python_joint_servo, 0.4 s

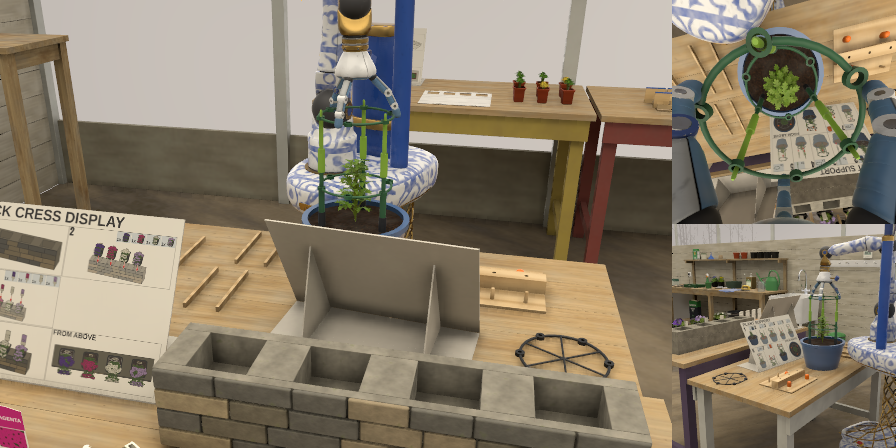R joints -10 -6 31 107 5 77 -29, 299 236 401, 0 4 -100, 36 93 3, 142, tips 0 -94 139, 80 47 140, -81 47 140. Torso joints 482. Base. Camera 1568 1064 769, -76 -53 -39, -57 82 0
arm.servo_j([-0.170, -0.110, 0.540, 1.866, 0.086, 1.346, -0.513])
arm.gripper.move(0.142)
arm.move_thumb(0.000, -0.094, 0.139)
arm.move_index(0.080, 0.047, 0.140)
arm.move_middle(-0.081, 0.047, 0.140)
torso.move(0.482)
base.move(0.000, 0.000, 0.000)

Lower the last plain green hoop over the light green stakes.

arm.servo_j([-0.171, -0.109, 0.541, 1.878, 0.085, 1.333, -0.512])
arm.move_thumb(0.000, -0.085, 0.143)
arm.move_index(0.071, 0.040, 0.145)
arm.move_middle(-0.072, 0.041, 0.144)
